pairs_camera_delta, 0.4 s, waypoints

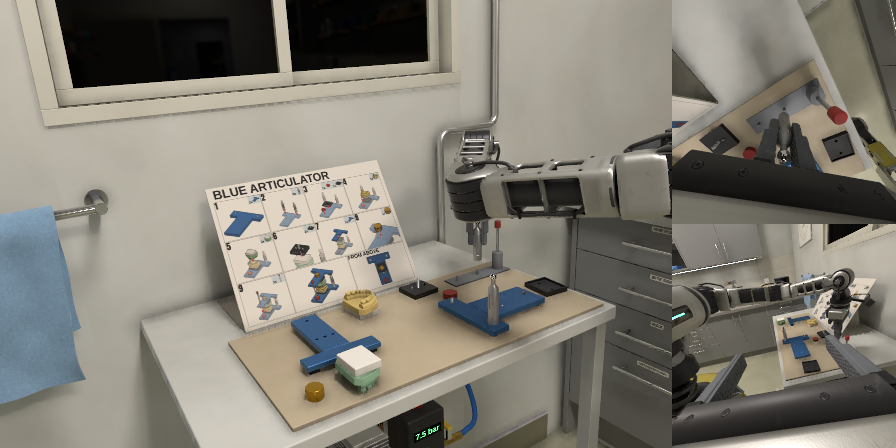R 647 -137 1033, -90 31 -30, -39 -28 88, 110. L 314 33 1164, 8 96 28, 96 1 -29, 17. Base. Camera 474, -8 -96 -28

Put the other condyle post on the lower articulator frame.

R: position x=+0 y=+0 z=+0 | L: position x=-58 y=+14 z=-100 rotation rx=-2.0 ry=-26.3 rz=-7.8 grip=-17 | base forward=+0 left=+0 turn_left=+0.0
